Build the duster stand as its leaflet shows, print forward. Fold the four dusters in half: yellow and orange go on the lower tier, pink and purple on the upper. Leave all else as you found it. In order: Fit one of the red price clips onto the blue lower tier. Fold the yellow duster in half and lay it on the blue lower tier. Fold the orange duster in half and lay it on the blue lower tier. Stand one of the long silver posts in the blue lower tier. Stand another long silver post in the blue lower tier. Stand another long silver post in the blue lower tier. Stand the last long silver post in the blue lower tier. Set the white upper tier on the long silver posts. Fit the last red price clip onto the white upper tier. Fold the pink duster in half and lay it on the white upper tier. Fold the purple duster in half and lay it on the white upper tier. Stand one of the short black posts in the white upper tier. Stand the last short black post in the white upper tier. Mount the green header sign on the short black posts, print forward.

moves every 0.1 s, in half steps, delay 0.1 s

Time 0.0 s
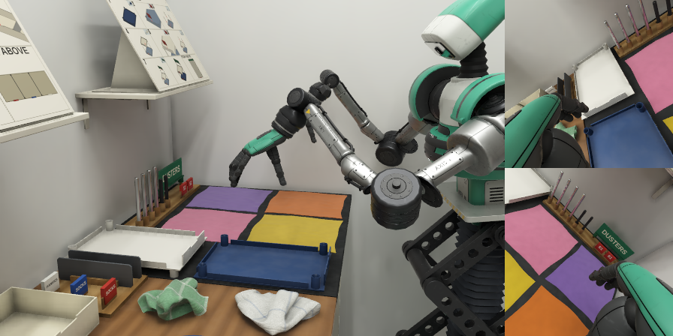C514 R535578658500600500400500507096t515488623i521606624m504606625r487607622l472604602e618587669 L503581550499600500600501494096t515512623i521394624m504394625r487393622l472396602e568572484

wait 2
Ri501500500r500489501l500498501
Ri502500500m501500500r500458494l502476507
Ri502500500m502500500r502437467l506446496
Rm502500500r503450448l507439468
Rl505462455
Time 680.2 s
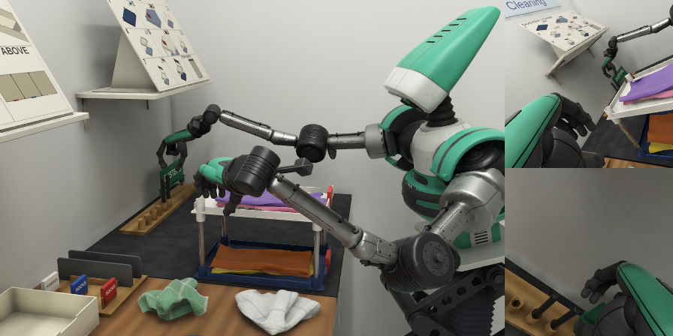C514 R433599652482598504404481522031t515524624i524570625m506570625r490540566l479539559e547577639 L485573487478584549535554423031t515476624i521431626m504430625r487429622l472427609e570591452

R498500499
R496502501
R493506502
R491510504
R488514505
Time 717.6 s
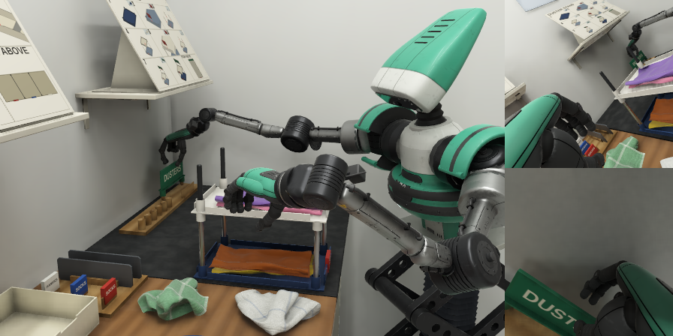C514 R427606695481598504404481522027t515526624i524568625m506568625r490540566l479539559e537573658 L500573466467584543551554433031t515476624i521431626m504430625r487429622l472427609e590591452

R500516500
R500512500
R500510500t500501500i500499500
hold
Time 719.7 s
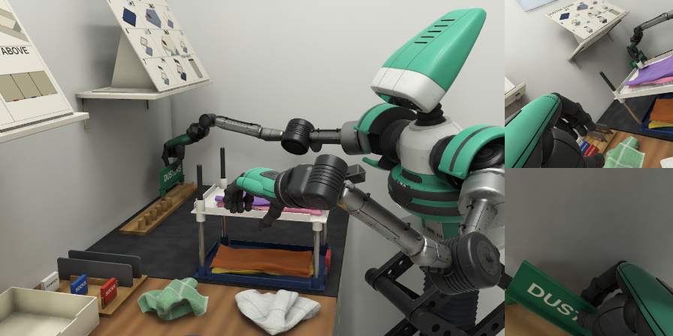C514 R427610695481598504404481522001t515537624i524553625m506553625r490540563l479539557e537575658 L499573466467584543551554433031t515476624i521431626m504430625r487429622l472427609e590591452

Rl500500498
Rt501515495m500494497r500500497l500500498
R500498500
R500496500r500501497l500501498
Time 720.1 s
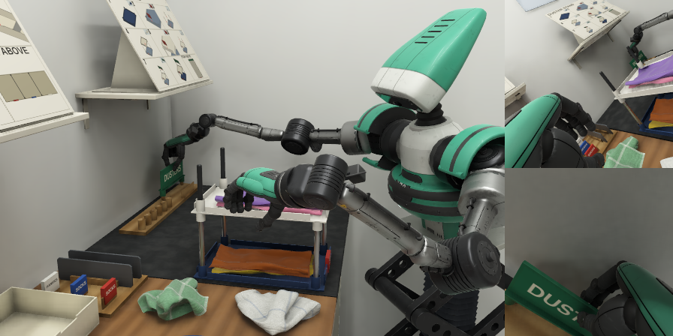C514 R427610695481598504404481522000t515537624i524552626m506552625r490540559l479540554e537575658 L500573466467584543551554433031t515476624i521431626m504430625r487429622l472427609e590591452

R500492500
R500490500
R502486499r499501499l500501498
R502484499
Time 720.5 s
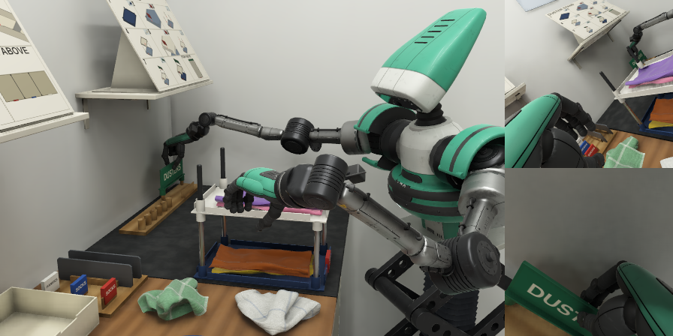C514 R427609695481598504404481522000t515537624i524552626m506552625r490541557l479541552e537574658 L499573466467584543551554433031t515476624i521431626m504430625r487429622l472427609e590591452

R502482501
R500482500r500501499
R500482500
R500482500
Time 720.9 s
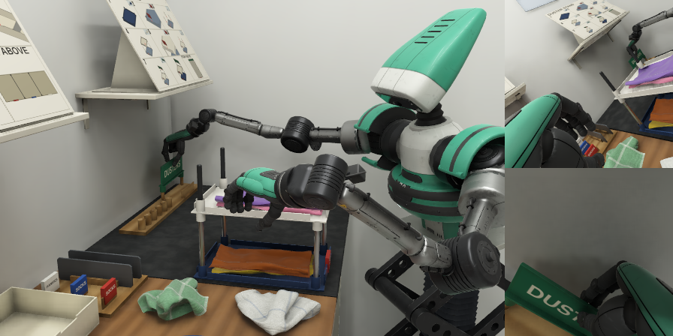C514 R427605694481598504404481522000t515537624i524552626m506553625r490542556l478542551e537573658 L499573466467584543551554433031t515476624i521431626m504430625r487429622l472427609e590591452

R502484501
R502484501
R502488501
R500490500
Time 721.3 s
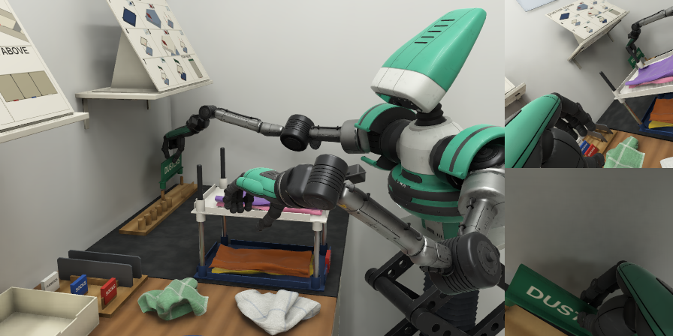C514 R427602695481598504404481522000t515537624i524552625m506553625r490542556l478542551e537572658 L499573466467584543551554433031t515476624i521431626m504430625r487429622l472427609e590591452

hold
hold
hold
R504496493
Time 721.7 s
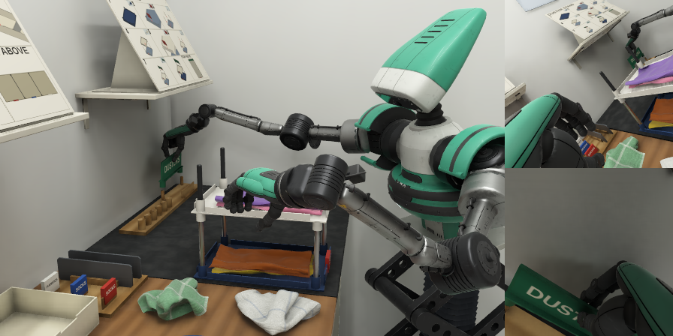C514 R427602695481598504404481522000t515537624i524552625m506553625r490542556l478542551e536571658 L499573466467584543551554433031t515476624i521431626m504430625r487429622l472427609e590591452

R510494484
R517494476
R521492468e536524536
R524492457e539518539
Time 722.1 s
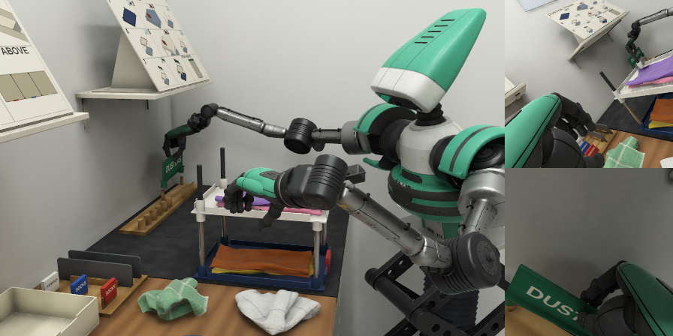C514 R429601691481598504404481522000t515537624i524552625m506553625r490542556l478542551e540575662 L499573466468584543551554433031t515476624i521431626m504430625r487429622l472427609e590591452

R527492445
R530494434
R528492425
R527494420
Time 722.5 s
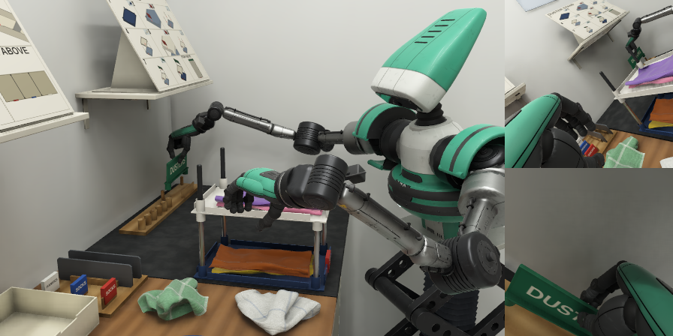C514 R434599679481598505404480521000t515537624i524551625m506553625r490542556l478542551e548578669 L499573466468584543551554433031t515476624i521431626m504430625r487429622l472427609e590591452

R525494420
R524494419
R522494419
R522494419
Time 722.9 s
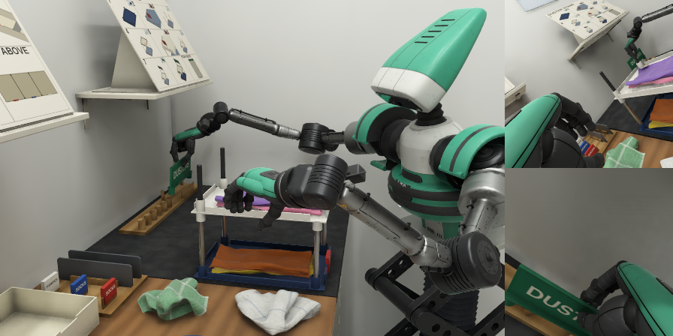C514 R440598662481598504404480521000t515537624i524551625m506553625r490542556l478542551e552579673 L500573466467584543551554433031t515476624i521431626m504430625r487429622l472427609e590591452

R524492419
R525492420
R527490420
R528488418m500495498r500501500
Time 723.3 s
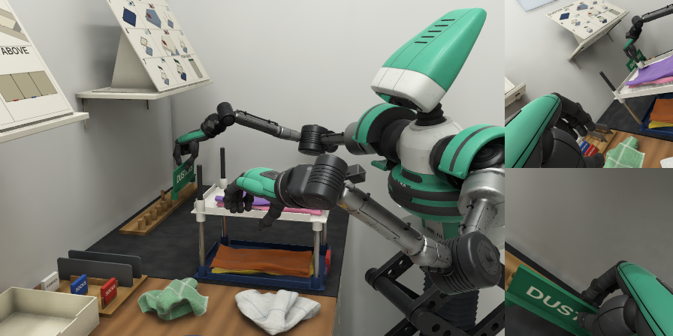C514 R445597645481598504404480521000t515537624i524551625m506553625r490542556l478542551e551581672 L500573466467584543551554433031t515476624i521431626m504430625r487429622l472427609e590591452

R527486420e485502486
R531484421
R534480426
R537482429
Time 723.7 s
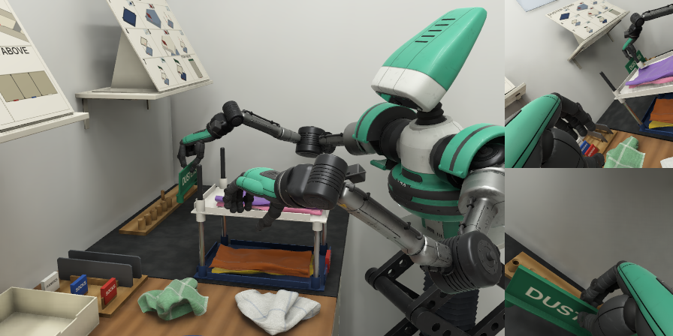C514 R451594629481598504404481521000t515537624i524551625m506553625r490543556l478542551e549582669 L499573466467584543551554433031t515476624i521431626m504430625r487429622l472427609e590591452

R540478434
R540478442500500500500
R540478453
R535480462
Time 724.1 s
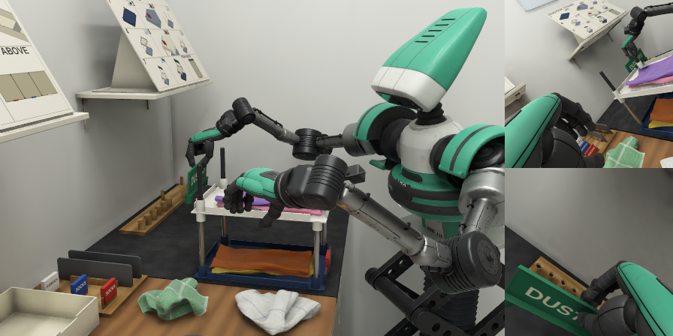C514 R459590616481598504404480521000t515537624i524551625m506553625r490543556l478542551e546583666 L499573466468584543551554433031t515476624i521431626m504430625r487429622l472427609e590591452

R531482469
R525486478
R517488484
R508492492
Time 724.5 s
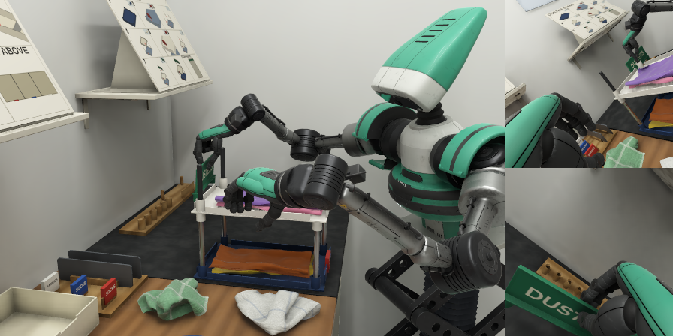C514 R465587610481598504404481521000t515537624i524551625m506553625r490543556l478542551e544583664 L499573466467584543551554433031t515476624i521431626m504430625r487429622l472427609e590591452

hold
hold
hold
R502490501 L502490501
R504476501e502488494 L504476501e495484509
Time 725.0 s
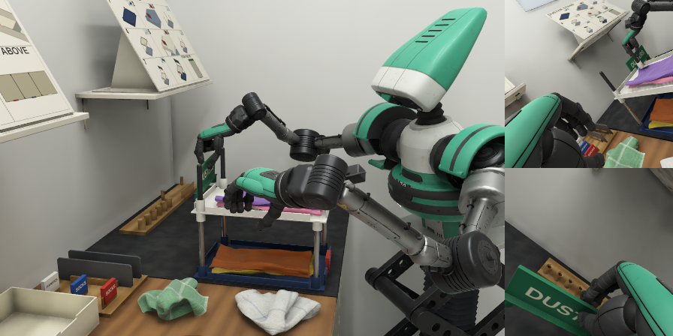C514 R465586610481598504404481521000t515537624i524551625m506553625r490543556l478542551e543583663 L499573466467584543551554433031t515476624i521431626m504430625r487429622l472427609e590591452

R504462501e505478489 L504462501499500502500e496466515
R504452501499500502500e508468486 L504452501e499450518
R504448501e506466485 L504448501e498444516
R500442500e503464482 L502444501e496442515
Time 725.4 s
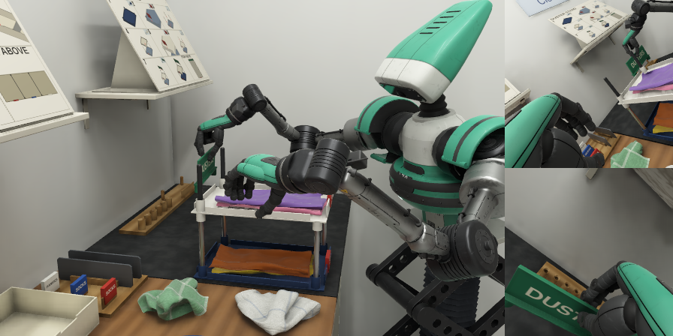C514 R466579610481598504404481521000t515537624i524551625m506553625r490543556l478542551e544579661 L500566466467584543551554433031t515476624i521431626m504430625r487429622l472427609e589585454

R498450499e504462485 L500450500e498444514
R498456499e507460489 L498456499e501446513
R502458499e508462492 L500460500e501448511
R502458499t503515495m499494497e508462492 L502460501e501450511
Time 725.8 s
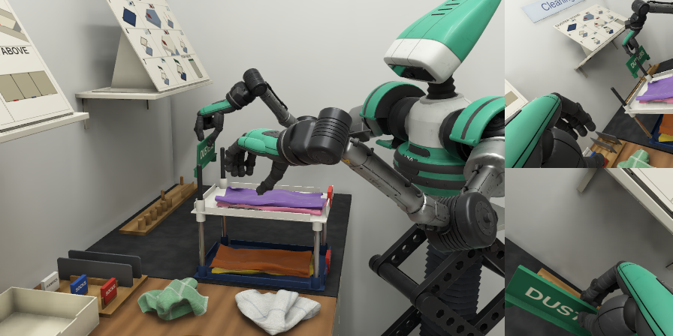C514 R466568610481598504404480521000t515537624i524551625m506553625r490543556l478542551e545571658 L500555466467584543551554433031t515476624i521431626m504430625r487429622l472427609e589573457

R500458500e508462492 L500460500e503450511
R500458500e507462489 L500458500e501448511
R500456500e507462489 L500458500e501448511
R500458500e507462489 L500458500e501448511
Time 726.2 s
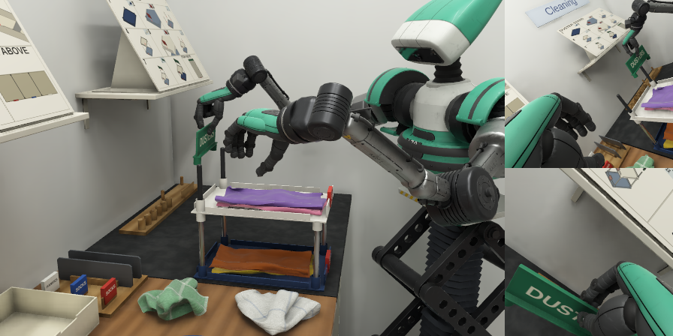C514 R466560610481598504404480521000t515537624i524551625m506553625r490543556l478542551e546563656 L500546466467584543551554433031t515476624i521431626m504430625r487429622l472427609e589562459

R500460500e506462491 L500460500e501448511
R500458500e506462491 L500458500e499448510
R500458500e505464489 L500458500e499448510
R500460500e506464487 L498460499e499448510
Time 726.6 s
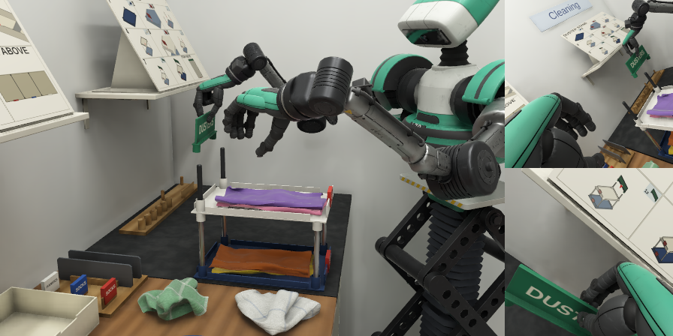C514 R466551610481598504404480521000t515537624i524551625m506553625r490543556l478542551e547555654 L500538466467584543551554433031t515476624i521431626m504430625r487429622l472427609e589551462

R498460499e506464487 L498460499e499448510
R501464498e506466487 L498464499e499450510
R500472500e507472489 L500474500e501458511
R500484500e505488489 L500486500e500476508
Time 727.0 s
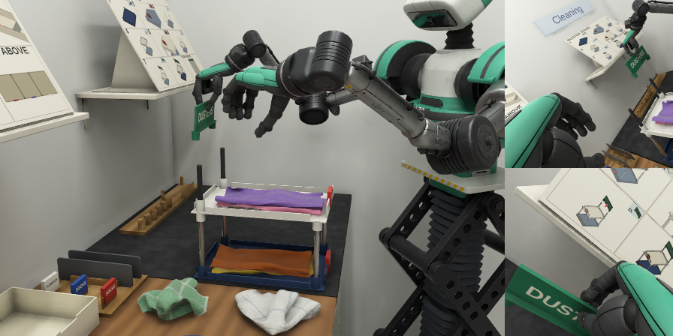C514 R466543610481598504404480521000t515537624i524551625m506553625r490543556l478542551e549548652 L500530466467584543551554433031t515476624i521431626m504430625r487429622l472427609e589540464

Re501500490 L500496500e499494504
L498502499501500498500
R498498499
hold
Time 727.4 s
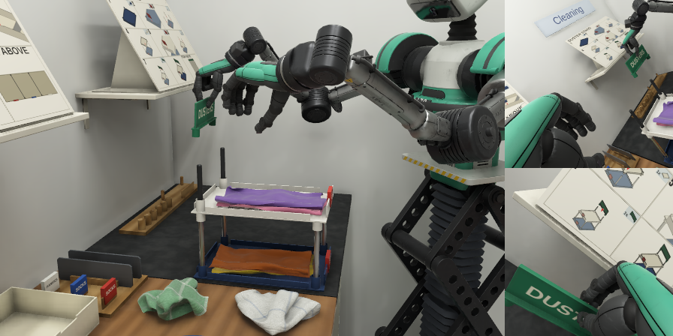C514 R466542610481598504404481521000t515537624i524551625m506553625r490543556l478542551e550547650 L500529466467584543551554433031t515476624i521431626m504430625r487429622l472427609e589537465

hold
R505496495501502498500 L504496501
R505494489
R507494481
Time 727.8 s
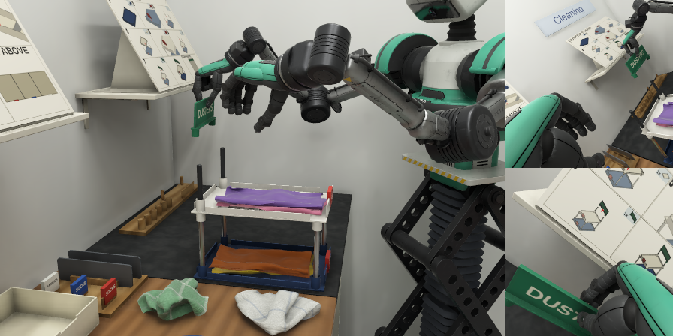C514 R466541609481598504404481522000t515537624i524551625m506553625r490543556l478542551e549547650 L499528466468584543551554433031t515476624i521431626m504430625r487429622l472427609e589537465

R508492477
R510492472
R511492466499502498500
R515492459
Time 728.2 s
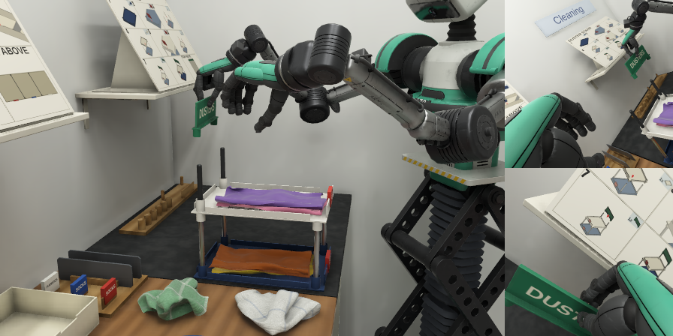C514 R467540605482598504404481522000t515537624i524551625m506553625r490543556l478542551e548547647 L499528466468584543551554433031t515476624i521431626m504430625r487429622l472427609e589537465

R515492452499502498500
R513492450
R513494450501504498500
R513494450501504498500
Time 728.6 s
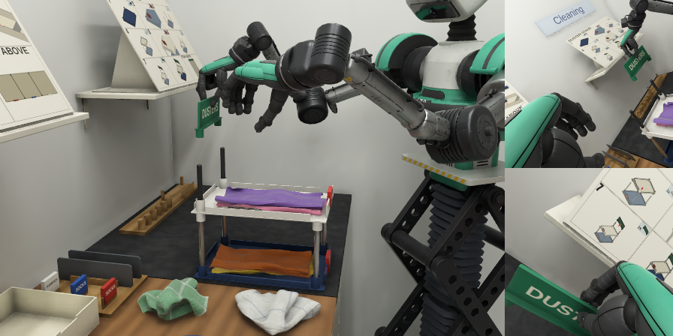C514 R470539595484599504404483523000t515537624i524551625m506553625r490543556l478542551e545546641 L500528466468584543551554433031t515476624i521431626m504430625r487429622l472427609e589537465

R513498450
R511498449
R512498447499502498500
R512498447
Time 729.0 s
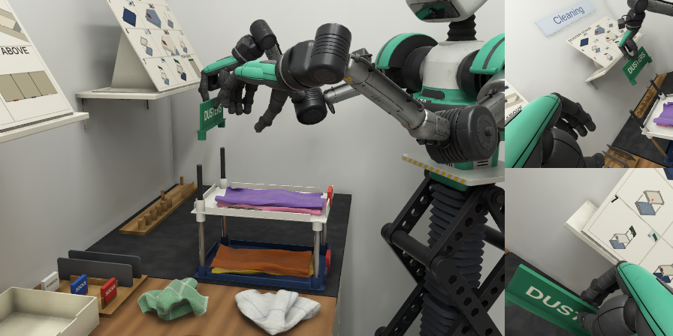C514 R473539585484599504405484525000t515537624i524551625m506553625r490543556l478542551e543545633 L500528466468584543551554433031t515476624i521431626m504430625r487429622l472427609e589537465

R512498447
R510500449500502500500
R510500449
R508498448499502498500
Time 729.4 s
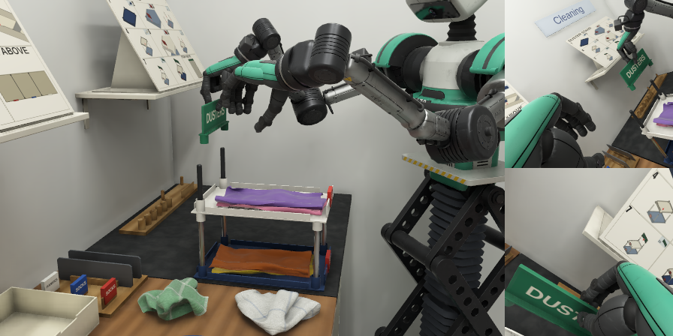C514 R475539574486599504405485527000t515537624i524551625m506553625r490543556l478542551e541544625 L500528466468584543551554433031t515476624i521431626m504430625r487429622l472427609e589537465

R503500449t502514495i497491496e493484463
R501500449
R499500450
R497502456
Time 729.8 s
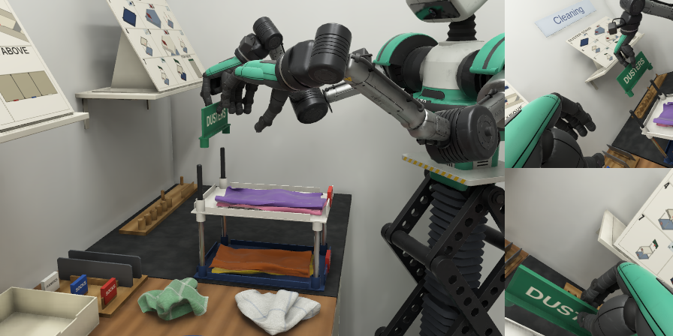C514 R476539563487599504405487528000t515537624i523551625m506553625r490543556l478542551e540542617 L500528466468584543551554433031t515476624i521431626m504430625r487429622l472427609e589537465

R496504460e496484476
R497506466e496482484
R497504474e497484489
R497504481e498486493
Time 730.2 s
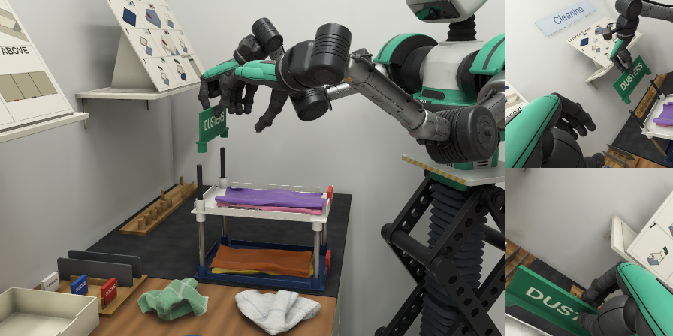C514 R475541555487599504405487528000t515537624i523551625m506553625r490543556l478542551e540539611 L500528466468584543551554433031t515476624i521431626m504430625r487429622l472427609e589537465

R497502487e497486497
Re498492499
hold
R502500501
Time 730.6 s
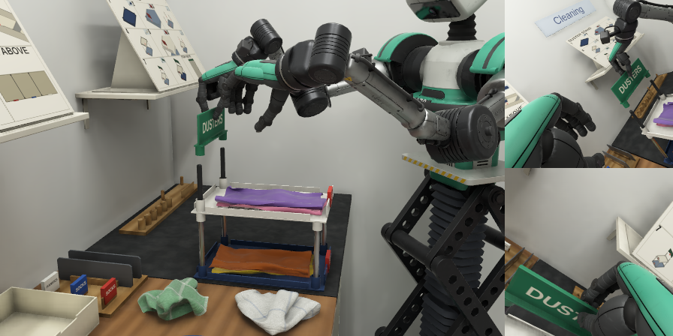C514 R475541551487599504405487528000t515537624i523551625m506553625r490543556l478542551e539536610 L500528466468584543551554433031t515476624i521431626m504430625r487429622l472427609e589537465

hold
R500500500500502500500
R500498500
R500498500
R500500500
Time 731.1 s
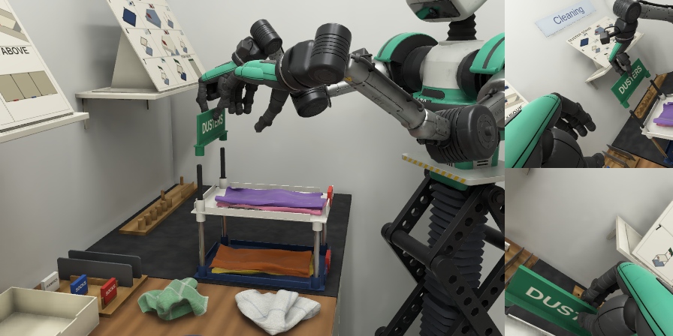C514 R475541551487599504405487528000t515537624i523551625m506553625r490543556l478542551e539536610 L500528466468584543551554433031t515476624i521431626m504430625r487429622l472427609e589537465

R499504502
R499508502501500498500
R498508501t502515495i499492497
R498508501
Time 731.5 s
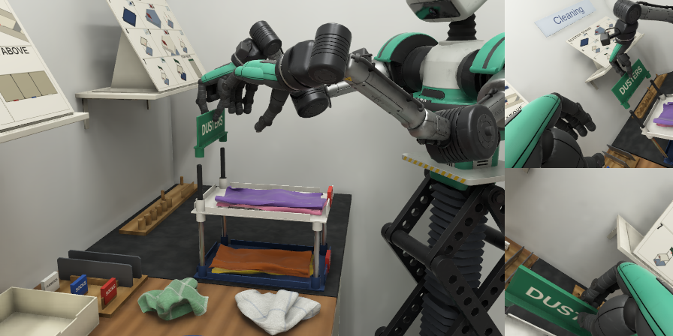C514 R474543552488599504405487528000t515537624i523551625m506553625r490543556l478542551e539537610 L500528466468584543551554433031t515476624i521431626m504430625r487429622l472427609e589537465

R498508501500502500500
R498508501
R498508499501500498500
R500506500501500498500
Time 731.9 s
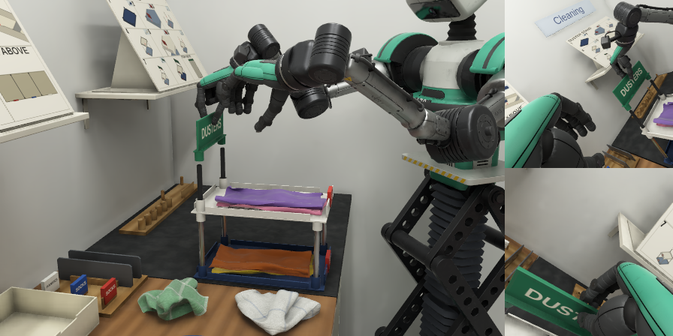C514 R474545552488599504405488529000t515537624i524551625m506553625r490543556l478542551e540537610 L500528466468584543551554433031t515476624i521431626m504430625r487429622l472427609e589537465

R500502500
hold
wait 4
R501500502498502499500
hold
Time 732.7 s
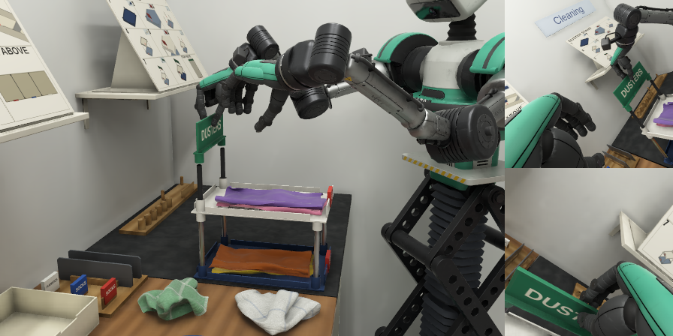C514 R474545552489599504405488529000t515537624i524551625m506553625r490543556l478542551e540538610 L500528466468584543551554433031t515476624i521431626m504430625r487429622l472427609e589537465

R501502502
R502502501499502502500
R502504501499504502500
R502506501
